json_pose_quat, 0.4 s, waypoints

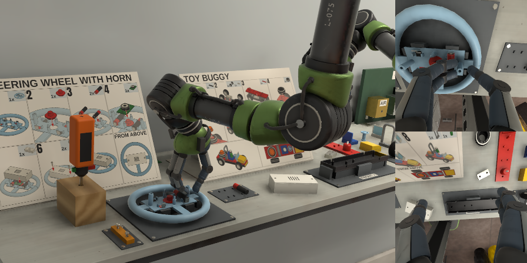R 618 -140 193, 14 5 -99, 30 -95 0, 126, tips 0 -75 146, 12 74 147, -12 74 147. L 399 348 45, 0 1 -100, 26 -97 -1, 18, tips 0 20 146, 12 -15 145, -12 -14 144. Base. Camera -692 720 524, 90 -32 -28, -31 -95 7
{"right": {"position": [0.618, -0.140, 0.193], "rotation": [0.013, -0.985, -0.153, -0.073], "gripper": 0.126, "thumb": [0.000, -0.075, 0.146], "index": [0.012, 0.074, 0.147], "middle": [-0.012, 0.074, 0.147]}, "left": {"position": [0.399, 0.348, 0.045], "rotation": [0.003, -0.991, -0.132, -0.002], "gripper": 0.018, "thumb": [0.000, 0.020, 0.146], "index": [0.012, -0.015, 0.145], "middle": [-0.012, -0.014, 0.144]}, "base": [0.000, 0.000, 0.000]}

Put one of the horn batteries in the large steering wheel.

{"left": {"position": [0.397, 0.348, 0.037], "rotation": [0.001, -0.991, -0.133, -0.001], "gripper": 0.027, "index": [0.012, -0.023, 0.149], "middle": [-0.012, -0.024, 0.149]}}
